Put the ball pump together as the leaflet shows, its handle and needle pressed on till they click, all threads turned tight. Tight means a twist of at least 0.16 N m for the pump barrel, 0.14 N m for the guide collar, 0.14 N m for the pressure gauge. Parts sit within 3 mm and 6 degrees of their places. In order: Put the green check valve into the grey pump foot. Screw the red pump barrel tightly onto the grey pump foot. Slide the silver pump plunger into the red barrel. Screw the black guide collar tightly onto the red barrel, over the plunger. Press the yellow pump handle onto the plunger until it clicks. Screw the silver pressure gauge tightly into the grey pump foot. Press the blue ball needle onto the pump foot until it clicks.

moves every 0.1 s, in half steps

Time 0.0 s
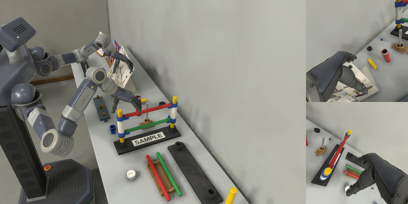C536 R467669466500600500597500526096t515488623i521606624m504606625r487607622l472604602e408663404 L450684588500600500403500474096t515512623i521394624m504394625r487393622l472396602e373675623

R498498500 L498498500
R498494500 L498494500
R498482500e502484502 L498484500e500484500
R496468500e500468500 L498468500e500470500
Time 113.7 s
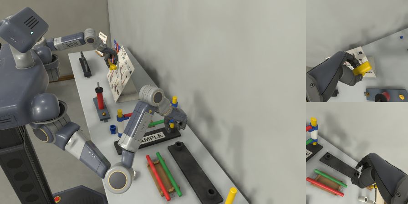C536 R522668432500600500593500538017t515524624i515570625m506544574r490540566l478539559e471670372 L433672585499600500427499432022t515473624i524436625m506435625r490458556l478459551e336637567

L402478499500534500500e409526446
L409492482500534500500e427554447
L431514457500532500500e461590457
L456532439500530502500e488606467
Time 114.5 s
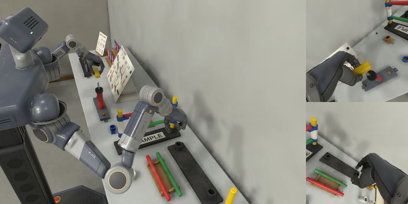C536 R522668432500600500593500537017t515524624i515570625m506544574r490540566l478539559e471670372 L412680571499600500407499463022t515473624i524436625m506435625r490458556l478459551e322667550

L498520498e511528493
hold
hold
hold
L500512496500496500500e506518494
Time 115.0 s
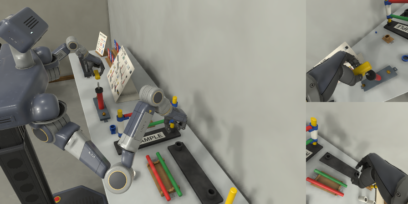C536 R521668432500600500593500537017t515524624i515570625m506544574r490540566l478539559e471670372 L411681571499600500407499463022t515473624i524436625m506435625r490458556l478459551e323671549

L500526496500494500500e513536487
L500528496500494500500t505472490r500499500l500499500e515540485
L500522496500496500500e513534485
L500516496500498500500e511526489
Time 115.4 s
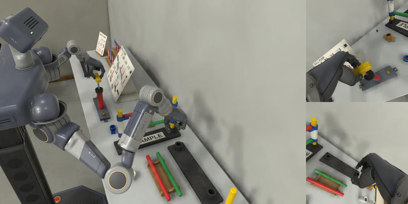C536 R522668432500600500593500537017t515524624i515570625m506544574r490540566l478539559e471669372 L412686571499600500409499459022t516473624i524436625m506435625r490457556l478458551e326679545

L498514498e511522491
L498512498e509520491
L498510498e509518491
hold
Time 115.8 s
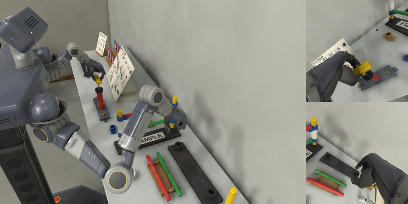C536 R522668432500600500593500537017t515524624i515570625m506544574r490540566l478539559e471669372 L412690570499600500409499459022t516473624i524436625m506436625r490457556l478458551e328683543

hold
Lt502472490
hold
L498500500
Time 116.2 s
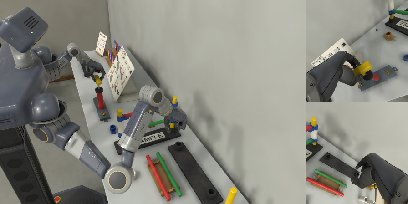C536 R522668432500600500593500537017t515524624i515570625m506544574r490540566l478539559e471670372 L412690570499600500409499459022t516473624i524436625m506436625r490457556l478458551e328683543

L498508500e506514494
L498514498t502478493i498511496m500509496e513522487
Lt501493498i499504499m500503499e511516491
Lt500501500i500499500m500499500
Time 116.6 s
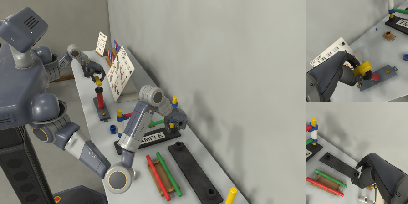C536 R522668432500600500593500537017t515524624i515570625m506544574r490540566l478539559e471669372 L412692570499600500409499459023t516473624i523435625m506435625r490457556l478458551e330687541

Lt500502500i500498500m500498500
Lt500503500i500497500m500497500
L498500500t500503500i500496500m500496500
Lt500503500i500496500m500496500r500502503l501502502
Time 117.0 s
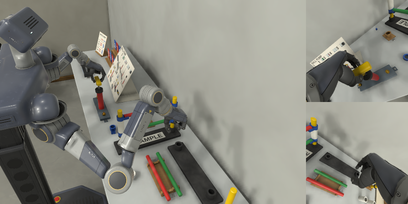C536 R521668432500600500593500537017t515524624i515570625m506544574r490540566l478539559e471670372 L412692570499600500409499459030t515477624i523432625m506432625r490457556l478458551e330687541

Lt500501500i500497500r500502506l500501503
L498496498r500501504l501502505
L496482500r500500502l500501503e511500511
L494470500r500500502l501502503e521502515
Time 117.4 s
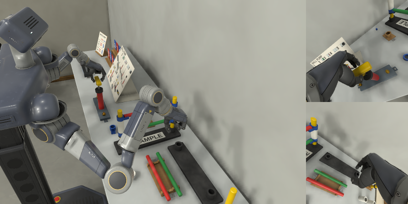C536 R521668432500600500593500537017t515524624i515570625m506544574r490540566l478539559e471670372 L412691570499600500409499459034t515478624i523429625m506429625r490459561l478460556e330687542

L492474497l501501503e519504511
L488482493r500500502e514508503
L481490491r500500502e509516491
L473496488r500500502l500500501e503518482
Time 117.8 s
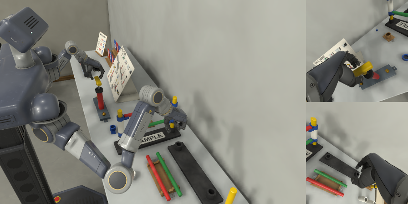C536 R522668432500600500593500537017t515524624i515570625m506544574r490540566l478539559e471669372 L410687570499600500409499459034t515478624i523429625m506429625r490459563l479461558e334689542

L477500488r500500502e501516482
L485502491e507514488
L492502497r500501501l500499501e513514493
L498504500e514514495
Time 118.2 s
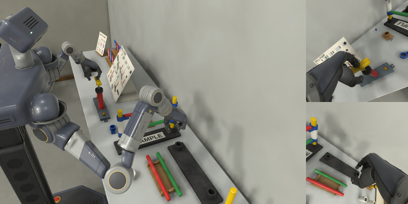C536 R521668432500600500593500537017t515524624i515570625m506544574r490540566l478539559e471669372 L406687568499600500409499459034t515478624i523429625m506429625r490459565l479461559e335692538

L498508498e515516491
L496512498e515520485
L494518498e515522481
L494522498i500498501e517524479
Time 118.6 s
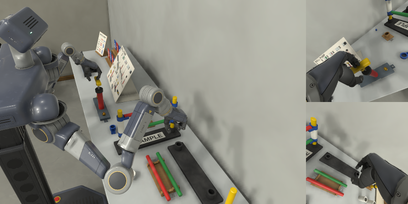C536 R521668432500600500593500537017t515524624i515570625m506544574r490540566l478539559e471669372 L406688568501600501409501458034t515478624i523430625m506429625r490460566l479461560e338696536

L494528498m500499501e518524477
L494532498i501498501e518524475
L492532499e511518483
hold
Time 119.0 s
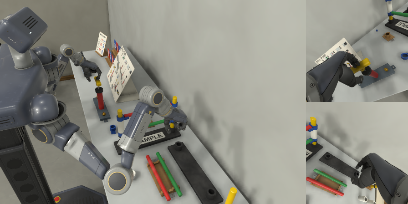C536 R522668431500600500593500537017t515524624i515570625m506544574r490540566l478539559e471670372 L406688567503600502409503458034t515478624i523430624m506429624r490460566l479461560e341699533

L494530500
Li501498502m500499502
hold
L496520502
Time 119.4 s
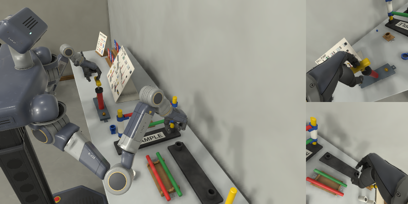C536 R522668431500600500593500537017t515524624i515570625m506544574r490540566l478539559e471670372 L406688567503600502409504458034t515478624i523430625m506429624r490460566l479461560e341699533

L498510502i501497502m501498503
L500504502
L502496502i501497501
L500496500m500499501
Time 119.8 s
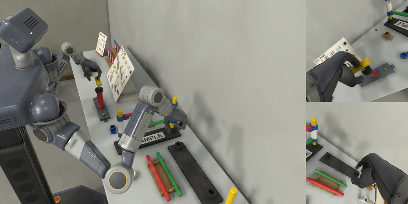C536 R522668432500600500593500538017t515524624i515570625m506544574r490540566l478539559e471670372 L406687568500600500409500459036t515478624i524427627m507428627r490460566l479461560e341697537

L498496500i500500499
L504496500i499502499
L512496505m500500499
L519500509m500501499
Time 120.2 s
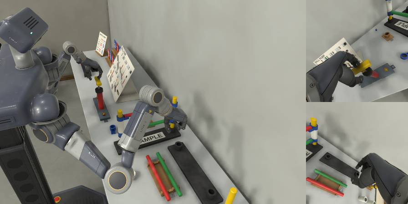C536 R521667432500600500593500537017t515524624i515570625m506544574r490540566l478539559e471669372 L408687569499600500409499459035t515478624i523428626m507428626r490460566l479461560e341695539

L523506512
L518522507
L508534503
L500526500m500500499
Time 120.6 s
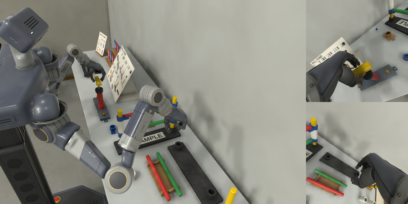C536 R522668432500600500593500537017t515524624i515570625m506544574r490540566l478539559e471670372 L411692570499600499409499459035t515478624i523428626m507429626r490460566l479461560e343697538

L498512500
hold
L498502498
L498500498t500496500i500505500m500504500
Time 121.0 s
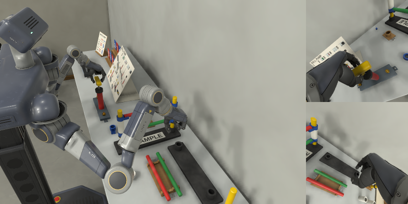C536 R522668432500600500593500537017t515524624i515570625m506544574r490540566l478539559e471670372 L411693571499600500409499459034t515478624i523429626m507429625r490460566l479461560e344699536

Lt500495500i500506500
Li500506500m500505500
Lt500496500i500506500m500505500
Lt500501500i500501499m500505500
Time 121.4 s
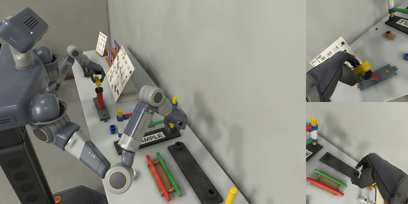C536 R522668432500600500593500537017t515524624i515570625m506544574r490540566l478539559e471670372 L411693570499600500409499459026t515475625i524434626m507434625r490460566l479461560e344699536

Lt500496499i500504499m499501500
Lt501485496i499508498m499505498r500500498l500500498
Lt502476493i498512497m499509496r500500497
Lt502474491i498513496m500511495r500500497l501500497
Lt502474491i498514495m500512495r500500497
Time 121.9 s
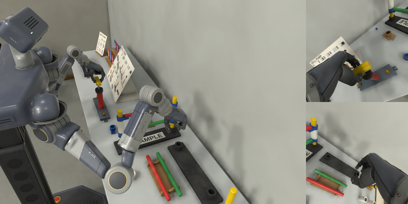C536 R522668432500600500593500537017t515524624i515570625m506544574r490540566l478539559e471670372 L411693570499600500409499459023t515473624i523435626m506435625r490460564l478461558e344699536

Lr500500497l501499498
Li498515495r500500497l500500498
Lr500500497l500500498
L498496500
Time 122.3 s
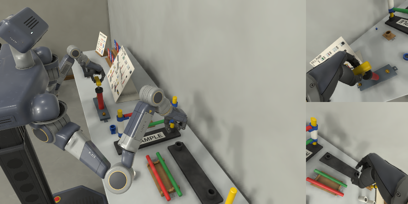C536 R522668432500600500593500537017t515524624i515570625m506544574r490540566l478539559e471670372 L411693570499600500409499459022t515473624i523436625m507435625r490460560l479460555e344699536

L498478500r500499497l500499498
L498458498e493468540
L498436498e494452558
L498420498t503475491r499499499l500499498e499440570
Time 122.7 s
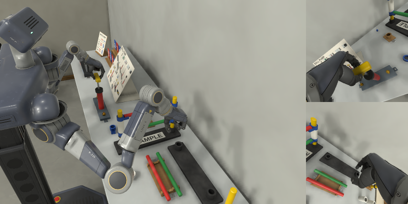C536 R522668432500600500593500537017t515524624i515570625m506544574r490540566l478539559e471669372 L411687571499600500409499459022t515473624i523436625m507435625r491459557l479459553e343692544

L500418498e503438568
L500428498e496436556
L500450500r500498499e487448537
L498470498e487464521
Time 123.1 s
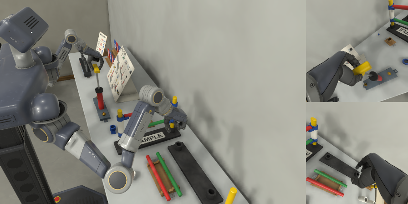C536 R522668432500600500593500537017t515524624i515570625m506544574r490540566l478539559e471669372 L412670571499600500409499459022t515473624i523436625m507435625r490458556l478458551e342679556

L498482498e493480512
L498486500
L500490500
hold
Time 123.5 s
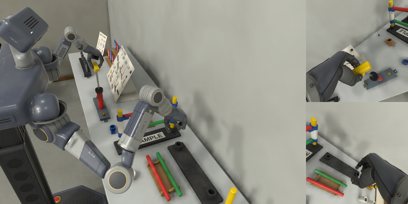C536 R522668432500600500593500537017t515524624i515570625m506544574r490540566l478539559e471670372 L412667571499600499409499459022t515473624i523436625m507435625r490457556l478458551e341676558

hold
hold
L496510496
L496528498
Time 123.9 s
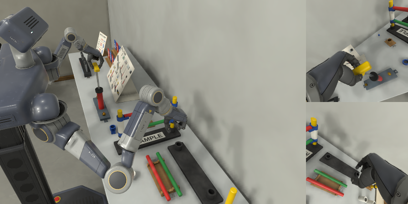C536 R521667432500600500593500537017t515524624i515570625m506544574r490540566l478539559e471669372 L412669571499600500409499459022t515473624i523436625m507435625r490457556l478458551e341677557

L498552498
L498568498
L498574498e494558443
L496570498e494552441
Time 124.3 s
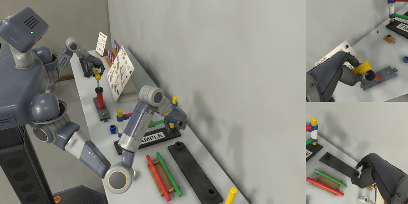C536 R522668432500600500593500537017t515524624i515570625m506544574r490540566l478539559e471670372 L412684571499600499409499459022t515473624i523436625m507435625r490457556l478458551e340688547

L496554498e499540452
L498538498e500528466
L498526498
L498518498t503481494i499511497m499509496
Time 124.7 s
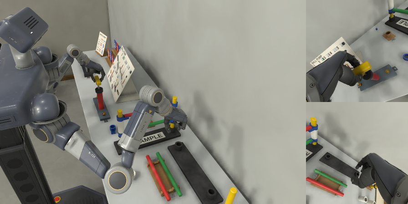C536 R522668432500600500593500537017t515524624i515570625m506544574r490540566l478539559e471670372 L411692570499600500409499459022t515473624i523436626m507435625r490457556l478458551e340695538

Lt501493499i500504499m500503499
L498500500t500501500i500499500m500499500
Lt500502500i499498500m500498500
Lt500503500i499497500m500497500
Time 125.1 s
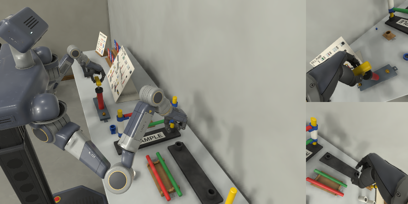C536 R522668432500600500593500537017t515524624i515570625m506544574r490540566l478539559e471670372 L411693571499600500409499459027t515475624i523433626m507433625r490457556l478458551e340696537

Lt500503500i500496500m500496500
Lt500509500i500489500m500490500r500502504l500501504
Li500491500r500501504l500501503
Lt500505500r500502507l501502506
